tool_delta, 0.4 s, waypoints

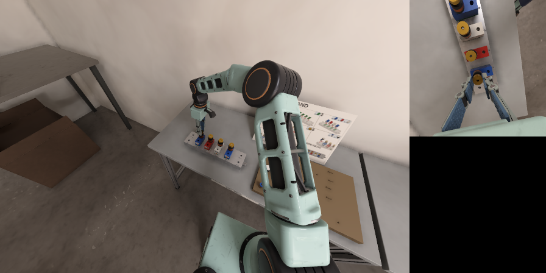R -21 591 543, 0 100 0, -48 0 -88, 26. Base. Head 24 50. Camera 694, 0 77 64, 100 0 0

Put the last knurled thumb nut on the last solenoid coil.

R500500505500500533491 B500500500
